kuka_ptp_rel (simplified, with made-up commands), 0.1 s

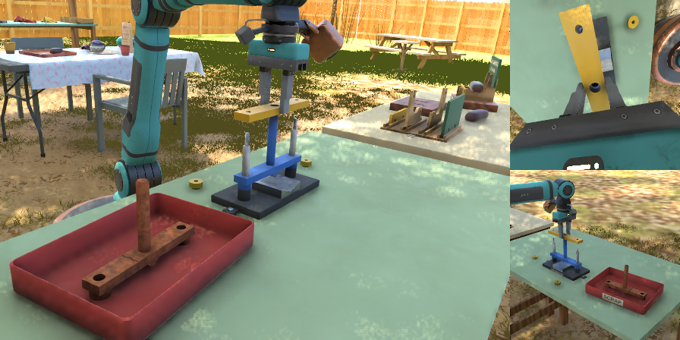R joints 5 12 77 0 90 -107, 776 -51 191, 1 0 -100, -98 -22 0, 36. Base. Camera 1402 -653 372, -70 63 -35, 65 76 6

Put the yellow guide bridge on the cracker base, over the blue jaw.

PTP_REL {A1 0.00, A2 0.01, A3 0.23, A4 0.00, A5 -0.24, A6 0.00}
GRIP(0.0)
